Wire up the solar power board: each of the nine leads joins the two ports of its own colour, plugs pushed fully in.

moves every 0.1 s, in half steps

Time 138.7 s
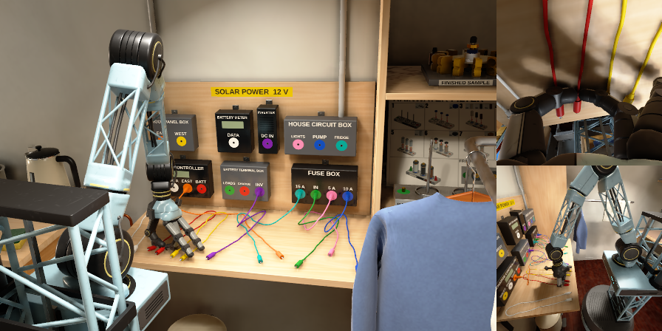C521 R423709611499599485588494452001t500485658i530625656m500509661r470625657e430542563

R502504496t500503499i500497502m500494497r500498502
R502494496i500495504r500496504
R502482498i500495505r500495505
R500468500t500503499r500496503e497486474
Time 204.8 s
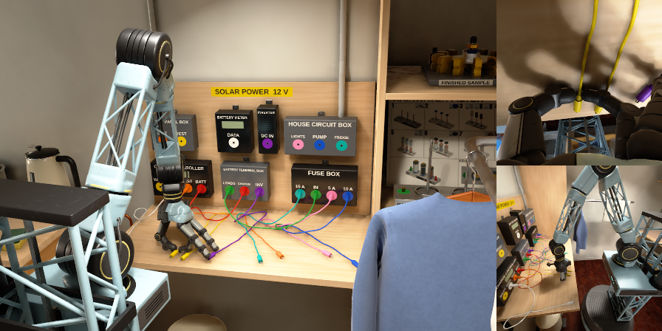C521 R434709606501599485593493464007t500483657i530624657m500513660r470624657e436541559

Rt500503500m500495500
Rt500504500m500495500
Rt500502499i500500501m500495497r500500501
Rt500510494i500496504m500483489r500497503
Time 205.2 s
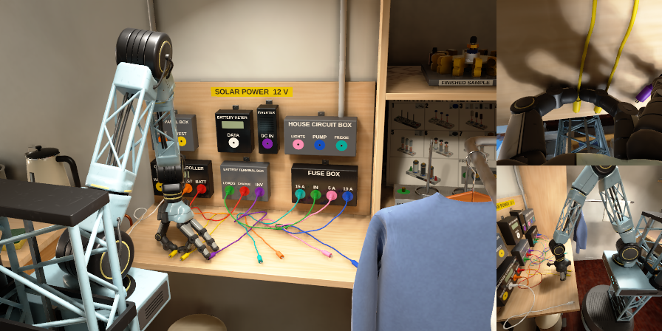C521 R434709606501599485593493464001t500485657i530625657m500509660r470625657e436541559

Rt500517489i500493506m500473479r500493506
R500500498t500518489i500493506m500472479r500493506
R500490498t500515491i500492506m500475482r500492506
R500478500t500513493i500492506m500478486r500492506
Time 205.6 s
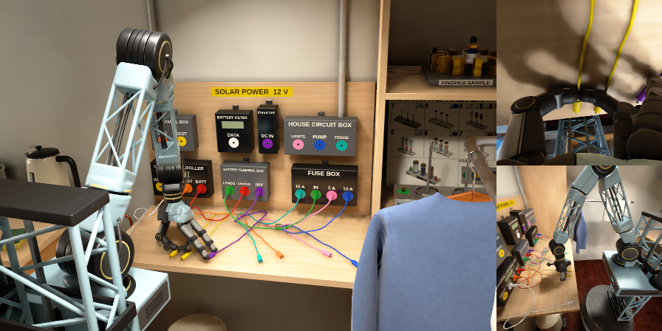C521 R434709606502599484593493463000t500487657i530618663m500507659r470618663e436541558

R502466502t500512494i500492506m500481488r500492506
R502458504t500509495i500492505m500485491r500492505
R502458504t500507496i500492505m500488493r500492505
R500464504t500505498m500492496r500493504
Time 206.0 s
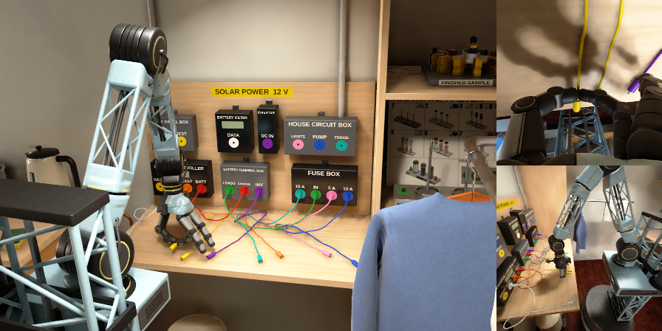C521 R434702606502599485593493463000t500486658i530608670m500507660r470608669e434537552

R502478504t500503499m500495498r500497502
Ri500503498r500503498
Rt500504498i500505497m500494497r500506497
hold
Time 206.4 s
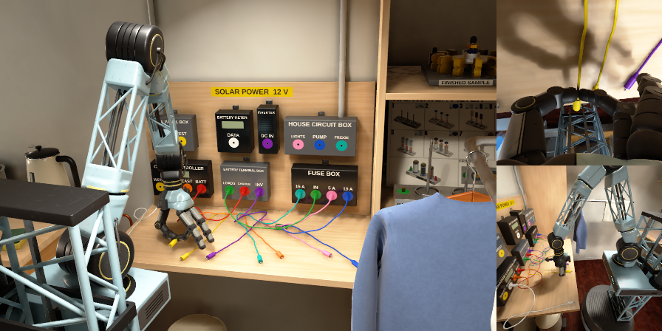C521 R435699607502599484593493463000t500486658i530608670m500508661r470608670e433536550

Rt500505497m500492495r500502499
R498494500500496500500t500506497i500499500r500501499
R494484505500488500500t500506496i500498501m500491494
R491470509500476502500t500507496i500497501m500490494r500499500
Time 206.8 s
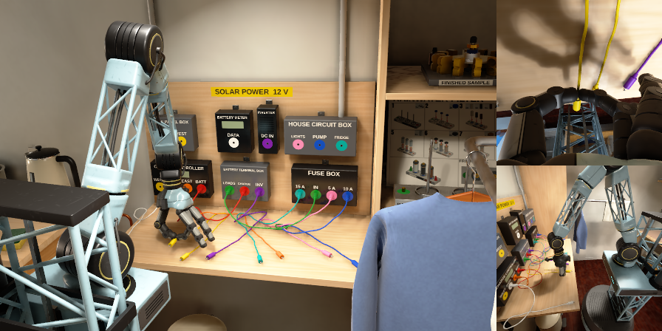C521 R434697607502599484594493467000t500486658i530608669m500508660r470611668e432536550

R486456516500462504500i500497502m500489494r500497502
R480452520500450504500t500508496m500488493r500495503
R476456525500440504500t500508495e494490479
R475464527498436502500m500487492e499494486
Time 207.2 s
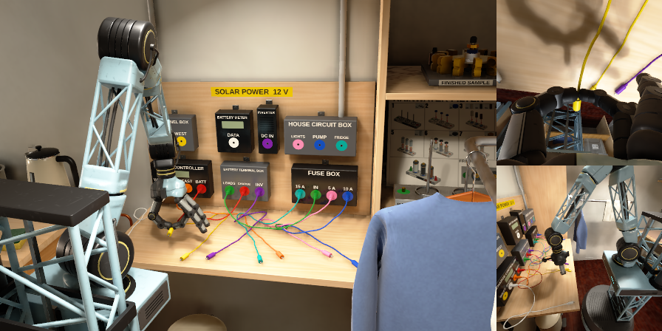C521 R431689611505599486600495498000t500486658i530606671m500508661r470607670e430533544

R475472527498436502500t500509495i500501500m500486492r500499500e501498494
R472478525498434504500i500502499m500485491r500501499
R475480527498434504500t500510494r500502499
R477484527498436502500i500501499m500484490
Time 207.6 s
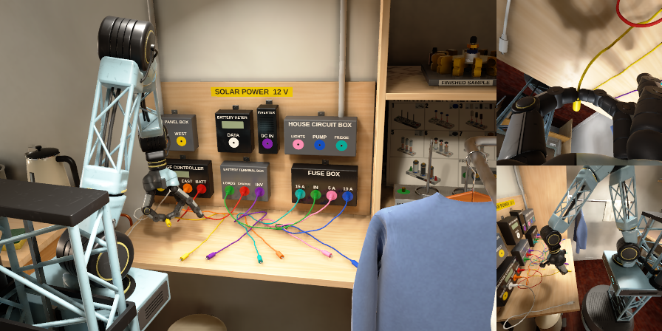C521 R426684616509599488590497543000t500486658i530607670m500507661r470607670e430533544

R475486529498436502500t500511493m500483489r500502499
R473488527498434502500
R475490529498434502500t500512493m500482488r500499500
R475492529498436502500m500481488e513506509
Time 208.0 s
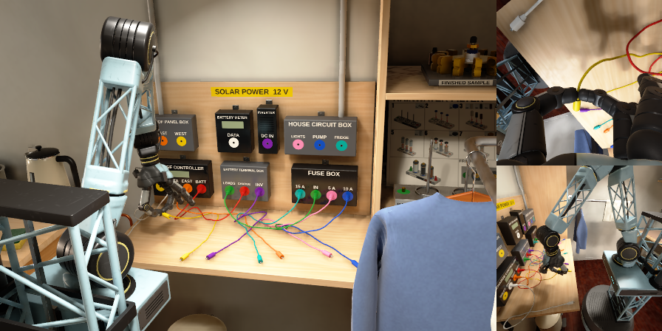C521 R421681622513599492561499579000t500486658i530608669m500507661r470608669e430534545

R473492529498436502500t500513492i500499501m500481487r500499501e515508511
R477494529498436502500m500480487r500499501e515508511
R475494529500436500500i500498501m500479486e513508513
R475496531500436500500t500514491i500498501m500478485r500498501
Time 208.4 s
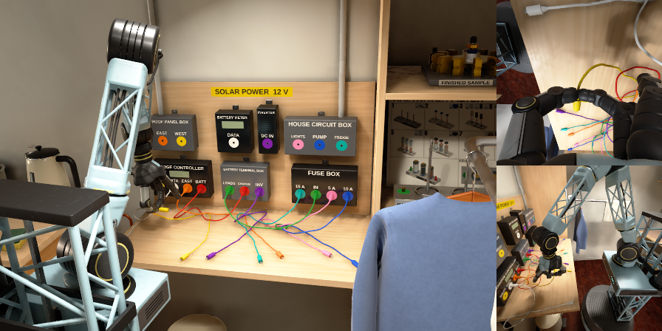C521 R415680628515599497521500598000t500487658i530607670m500508661r470607670e433535548

R475496531498434500500i500498501r500498501
R475498533498434500500t500515490i500498501m500477484r500498501
R475498535498434500500m500476483r500498501
R475500535498436500500t500516490i500498501r500498501
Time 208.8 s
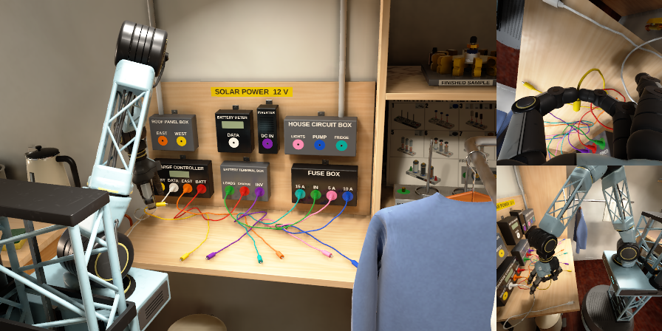C521 R410679635515599502475502597000t500487658i530604671m500507661r470605671e437538551

R475502535498436500500t500516489i500498501m500475482r500498501e529520525
R478504536500436498500t500517489i500498501r500498501e531522525
R478502540500434498500i500498501m500474481r500498501
R478504544500434498500t500517488i500498501m500473480r500498501
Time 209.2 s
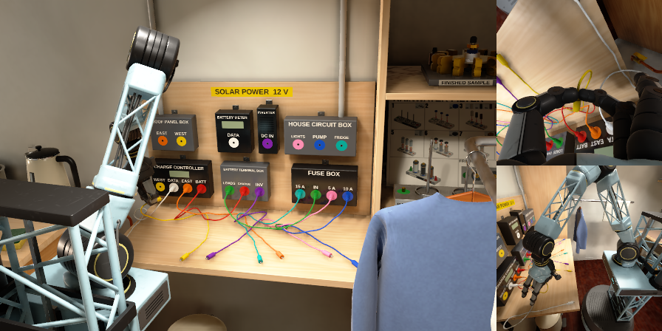C521 R406680642514599508435504576000t500487658i530603672m500508661r470603672e442542557

R479508548500434498500t500518488i500498501r500498501
R481514554500436498500i500497501m500472479r500497501
R482518564500436498500t500519487i500497501m500471478r500497501
R488522576500442498500i500498501r500498501e540558560
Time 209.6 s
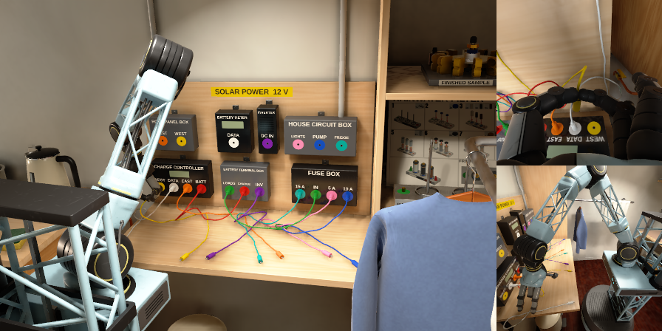C521 R402682653511599512408506539000t500487659i530599674m500508661r470599674e449550566

R496526583500454498500i500498501m500470477r500498501e537564565
R506526574502472498500t500520486m500470476
R505518554502486500500i500498501m500469476r500498501
R505508530t500520485i500498501m500468475r500498501
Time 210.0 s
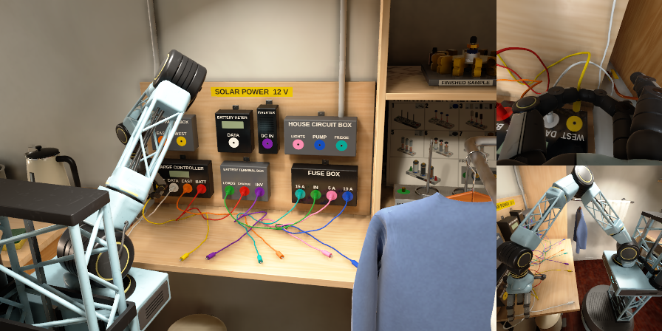C521 R402687667509599514402507517000t500487658i530598674m500508661r470598674e454561577

R505502514t500519486i500497502m500470476r500497502
R503500506t500517489i500494503m500474481r500494503
R500500502t500513492i500492504m500479486r500492503
Rt500511493i500494502m500483489r500494502
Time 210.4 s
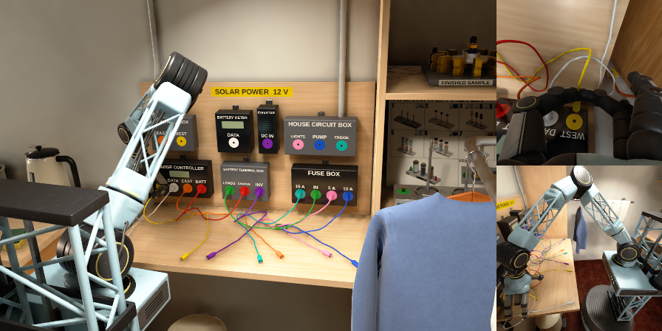C521 R402687670509598515402507516000t500487659i530593677m500508661r470593677e454562578

Ri500499500r500499501
Ri500502499r500503499
hold
Ri500503499r500502499
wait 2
R501494512498502500500
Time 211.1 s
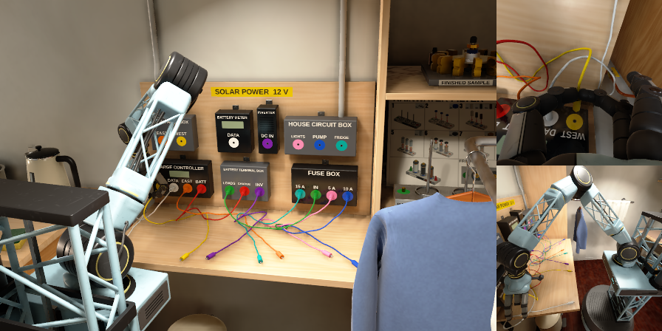C521 R402687670509598515402507516000t500487659i530593677m500508661r470593677e454562578

R502488522496504498500
R503490528
R502494524498502500500
R506498521
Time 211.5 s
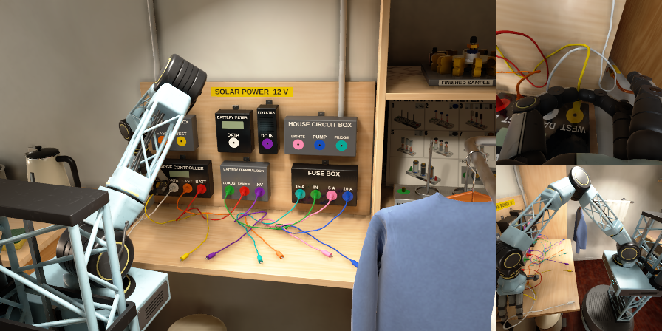C521 R403686674510599513402507518000t500487659i530593677m500508661r470593677e453564581

R506500518
R504500516
R503500512
R503500508
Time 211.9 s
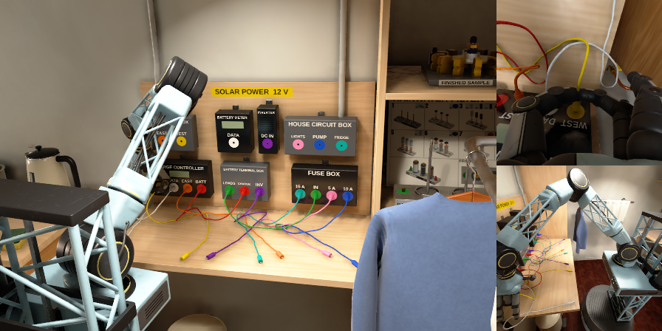C521 R404686677509599512402507518000t500487659i530593677m500508661r470593677e454565582

Rt500513492i500501499m500480487r500501499
R503498506t500515490m500477484
Rt500517489m500474481
Rt500519487m500471478r500501500
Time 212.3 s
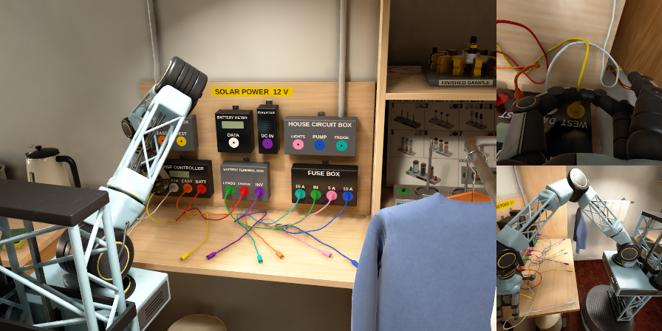C521 R404685678509599512402507518000t500487659i530594676m500508661r470594676e454565582

Rt500520485m500469475
Rt500521485m500468474
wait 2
R503500506504498500500
R503500506508498499500
R503500510510496497500e503496494
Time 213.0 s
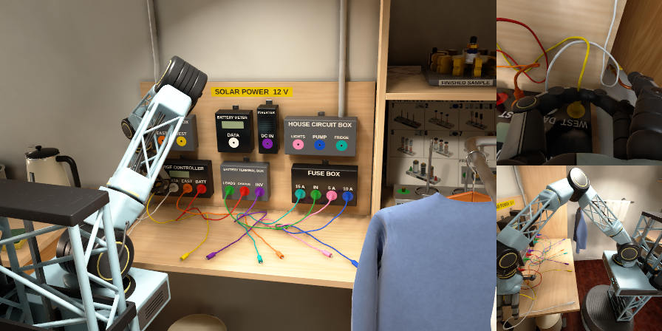C521 R404686678510598515402507518000t500487659i530594676m500508661r470595676e453565581

R503498514510496499500e504498496
R504498518
R508496519
R506498519
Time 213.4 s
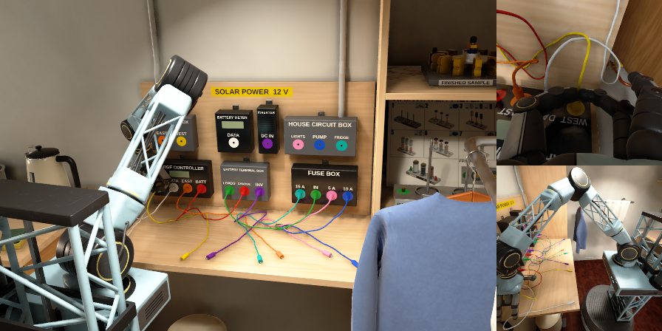C521 R404686679510598518402507516000t500487659i530594676m500508661r470595676e454564581

R506498518
R506496518
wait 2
R503496512t500519486i500503499m500471477r500503499
R503496506t500508493i500512494m500486488r500514493
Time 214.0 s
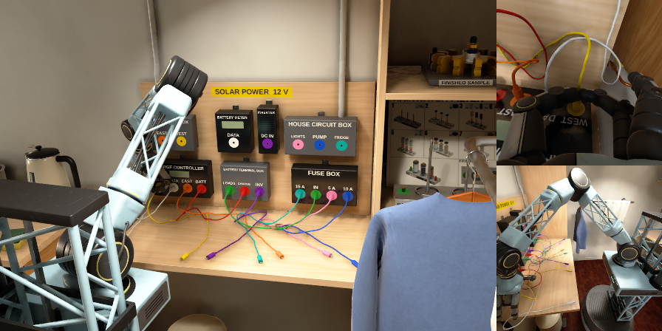C521 R404686679510598518402507516000t500487659i530595676m500508661r470595676e454565581

R502496502t500496498i500522488m500504497r500521487
R502494498t500491499i500521487m500512499r500524484
R497486492t500490500i500516489m500513500r500517488
R494478482i500512490r500510492
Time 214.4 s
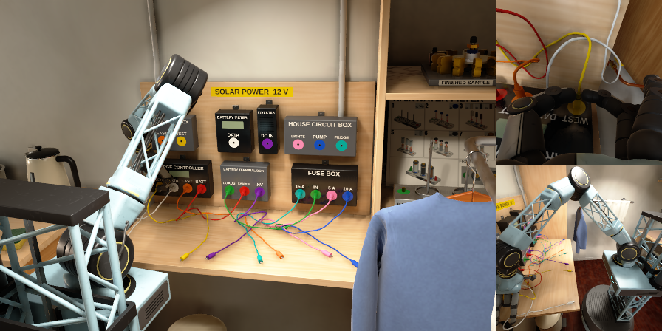C521 R404685679510598519402507516012t500481658i530617663m500516659r470620661e454563580

R491470471t500497500m500504500r500505496
R492464459i500505496
R506454437500496500500m500499500e508454437
R526452419500492500500e519446414
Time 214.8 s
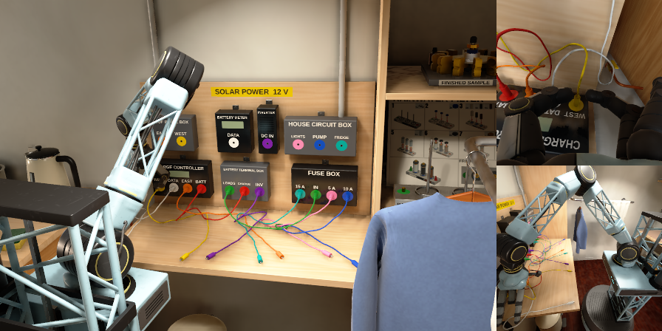C521 R403678671510598520401507515019t500478657i530625656m500520660r470625657e453556572

R550462419502490502500e520444403
R563474431502490502500e521454407
R570486441500488504500e527468415
R579490444500488502500e536480420
